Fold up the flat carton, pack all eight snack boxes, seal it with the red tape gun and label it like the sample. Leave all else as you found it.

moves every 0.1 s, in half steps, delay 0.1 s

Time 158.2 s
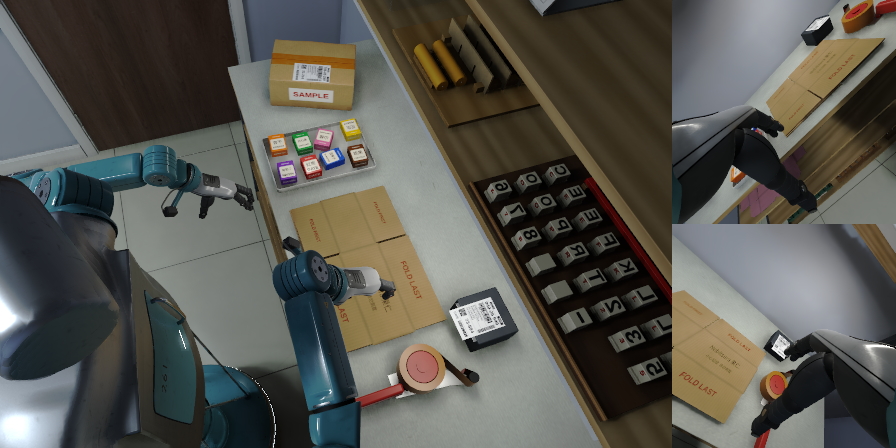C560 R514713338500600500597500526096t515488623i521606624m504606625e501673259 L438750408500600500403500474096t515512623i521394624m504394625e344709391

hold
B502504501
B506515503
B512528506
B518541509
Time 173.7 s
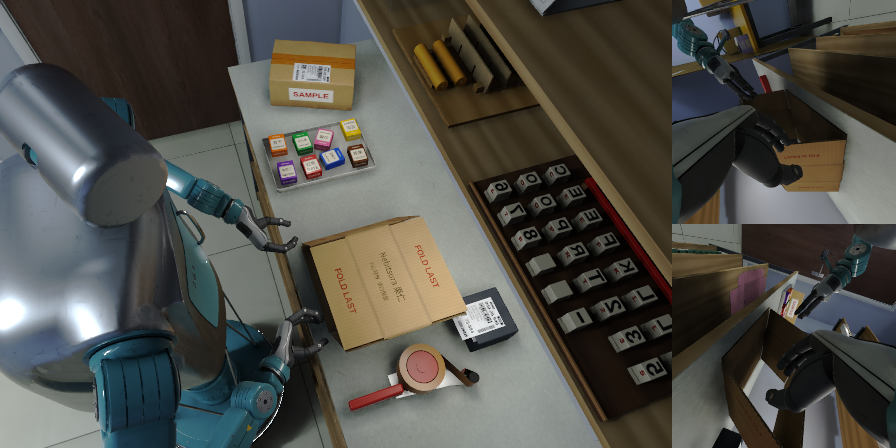C560 R497761335585542533469490594033t515523624i521571625m505571625e435721235 L477761398585542533469490594033t515477625i521429625m505429625e368722439

hold
R510506492514500505500 L511506491513500504500
R520512483527502509500 L520512483527500509500
R523516478533502511500 L525514479533500511500
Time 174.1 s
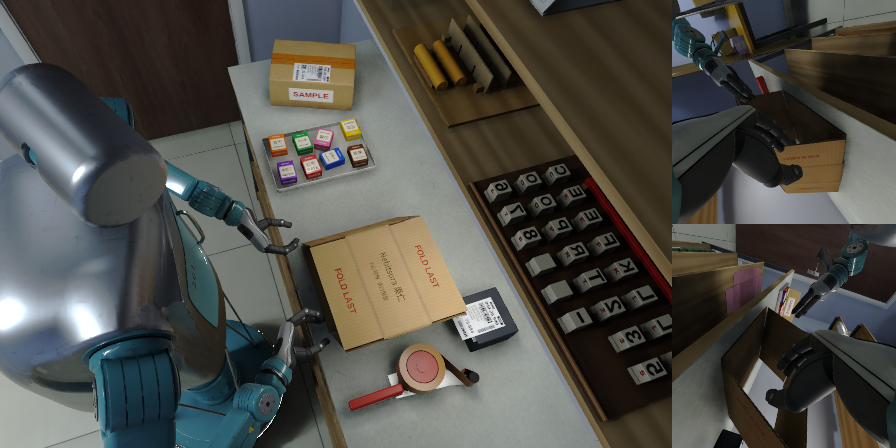C560 R499762334583542536470480593033t515523624i521571625m505571625e433722236 L479762396584541537469480593033t515477625i521429625m505429625e372725437

R523514478533502511500 L525514479533500511500
R526514480533502511500 L527514479533502511500
R530514484532502510500 L530514482532502513500
R541516497523500507500 L539514495522500509500
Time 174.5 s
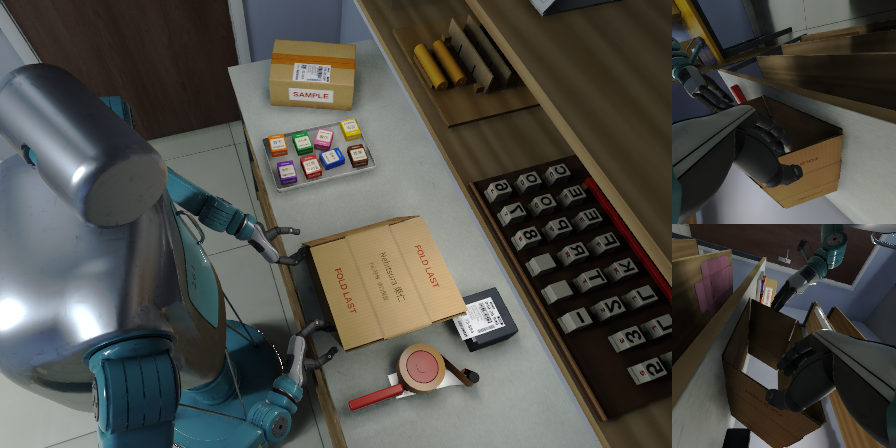C560 R505765330581539545473456586033t515523624i521571625m505571625e430725240 L484765393581538545473456585033t515477625i521429625m505429625e382732431

R549514509513500504500t500502500i500498500m500498500 L547514511512500505500t500496500i500502500m500502500
R545512516t500504500i500495500m500496500 L545512516t500494500i500504500m500504500
R535508515 L535508515501500501500t500494500m500505500
R519504509t500504500i500495500m499496500 L519504509t500495500i500504500m500505500
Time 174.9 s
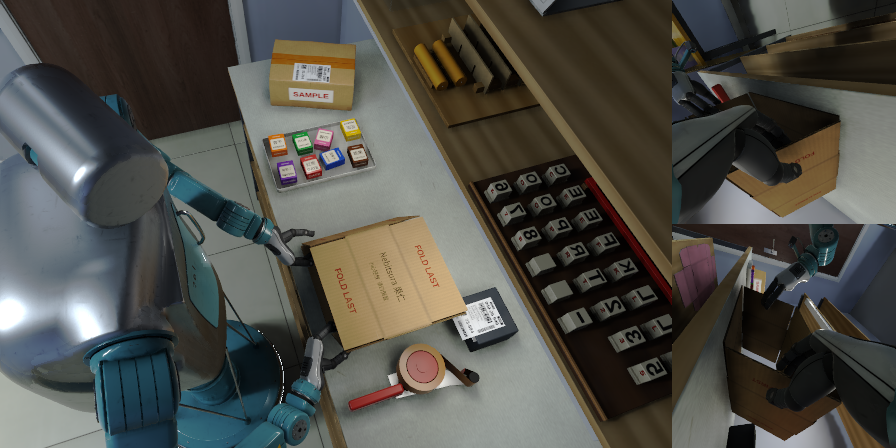C560 R514768333580537547474450583027t515526624i521567625m505568625e437728245 L493768395580537548474450583025t515472625i521432625m505432625e391733431

R506502503t500503500i500495500m499496500 Lt500496500i500504500m500505500
Rt500503500m500496500 Li500504500
Rt500503500i500495500m500496500 Lt500496500i500504500m500505500
R500500500t500504500i500495500m500496500 L500500500t500495500i500504500m500505500
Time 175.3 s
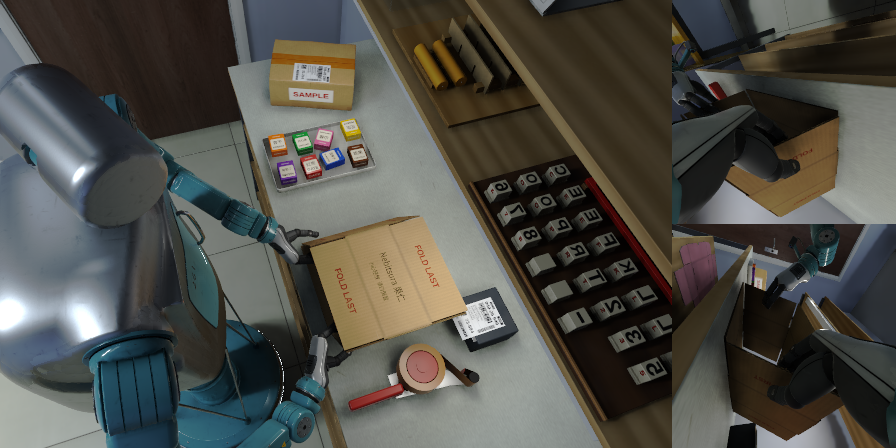C560 R514768333580537547474451583019t515529624i521562625m504563625e438729246 L494768396580537548474450583016t515468625i521437625m505437625e392733431

Ri500495500m500496500 Lt500495500i500504500
Rt500504500i500495500m500496500 Lt500495500i500504500m500505500
Rt500504500i500495500m500496500 Lt500495500i500504500m500505500
Rt500504500i500495500m500496500 Lt500495500i500504500
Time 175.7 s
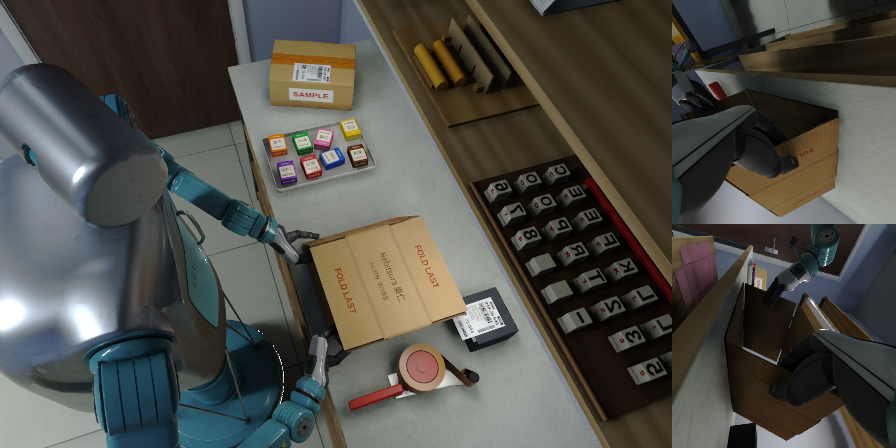C560 R515768333580537547474451583009t515533624i521557626m504558625e438729245 L494768396580537548474450583005t516463625i521441625m505443625e392733431

Rt500504500i500494500m500496500 Lt500495500i500504500m499500500
Rt500504500m500496500 Lt500495500i500505500
Rt500504500i500500499m500496500 Lt500499499i500505500
Rt500499500m500495500 Lt500492497i500504498m500505498
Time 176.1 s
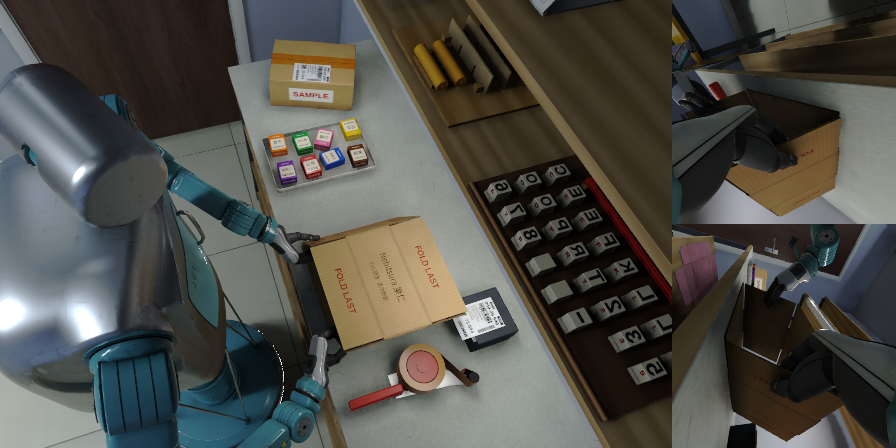C560 R514768333580537547474451583002t516537624i521553626m504554625e438729245 L494768396580537548474450583001t515460625i521444626m504443626e392733431

Rt500506498i499493497m500499499 Lt501485494i499508496m501507498
Rt501513495i499487496m500498498 Lt502478491i499511494m501508497
Rt502520492i499485495m501496497
Lt502480492
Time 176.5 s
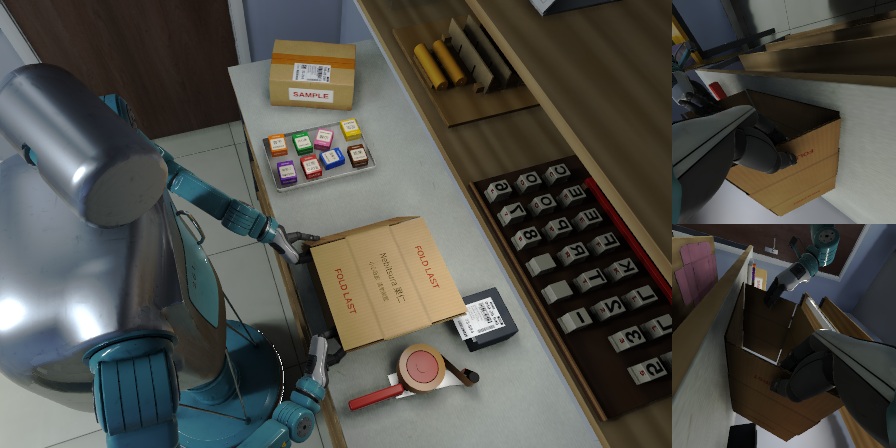C560 R515768333580537547474451583000t516538624i522551625m504552624e438729245 L494768396580537548474450583000t515458624i521445625m504445625e392733431

hold
Ri497486494 Lt502481492
hold
R500494500497500503500 L500492500499500501500
R499454501486498512500 L497454500486498512500
R496412502476496524500 L493412502474496522500
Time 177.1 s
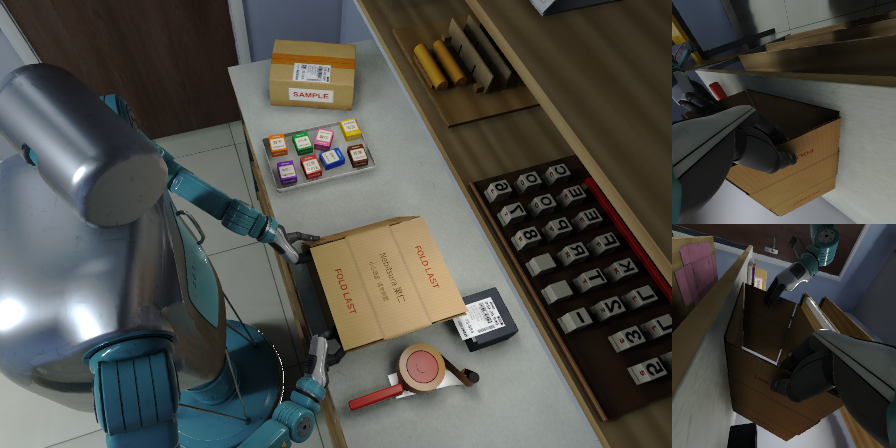C560 R514767333579540547475452584000t516538624i521551626m505552624e440726242 L494767396579539547474451583000t516458624i521445625m504444625e393733433

R493394505469496528500 L493396502469496528500
R496400504469494528500 L494400500467494530500e559488524
R500414503470494527500e633380461 L497414503469494528500e561492513
R504426498471494525500e603396485 L500424503470494527500e561490507
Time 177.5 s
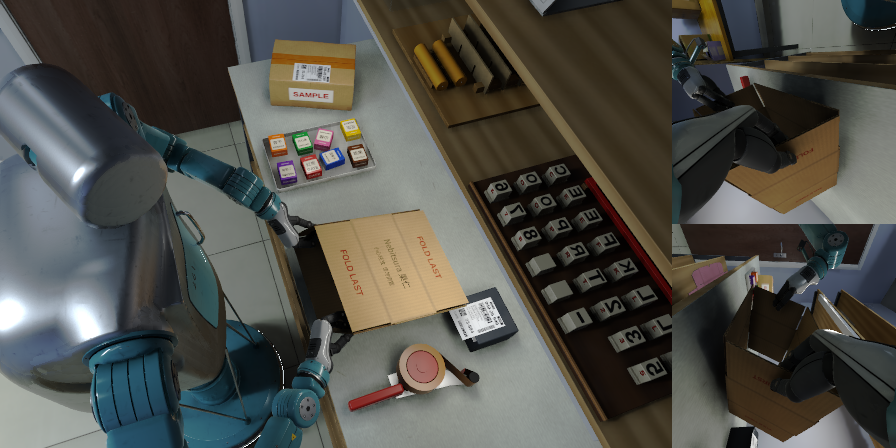C560 R513747334567563538480466592000t516538624i521551626m505552624e466702227 L492747395567563538479466592000t516458624i521445625m504444626e405730439

R504432501473492527500e579416502 L500428503473492527500
R507434504473490527500e568430511 L503430506473488527500
R509436505472488528500e563446523 L506436505472488528500
R512438508472486531500 L509438508470486530500
